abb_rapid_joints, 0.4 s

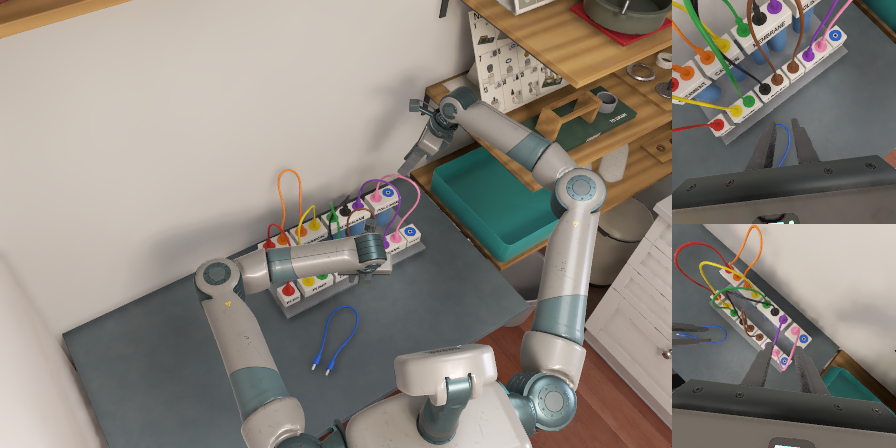R joints 118 35 -112 69 120 -72 -20, 775 -243 349, 24 29 -93, 76 -64 0, 40. L joints 89 12 -89 108 69 -89 81, 586 -61 160, 34 -8 -94, -26 -97 -1, 29. Torso joints 687. Base. Camera -275 319 1559, 59 -21 -78, -29 -96 3
T_ROB_R: MoveAbsJ [117.5,35.0,-111.9,69.3,119.9,-72.2,-20.2], vmax, fine, tool0;
T_ROB_R: g_MoveTo 40.3;
T_ROB_L: MoveAbsJ [89.2,12.4,-88.6,108.2,69.3,-88.5,80.6], vmax, fine, tool0;
T_ROB_L: g_MoveTo 28.6;
Set_torso [687.0];
Set_base [0.0,0.0,0.0];

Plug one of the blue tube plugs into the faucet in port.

T_ROB_R: MoveAbsJ [117.5,35.1,-111.9,69.5,119.8,-72.1,-20.1], vmax, fine, tool0;
T_ROB_L: MoveAbsJ [87.8,13.3,-86.7,100.7,94.2,-96.9,61.0], vmax, fine, tool0;
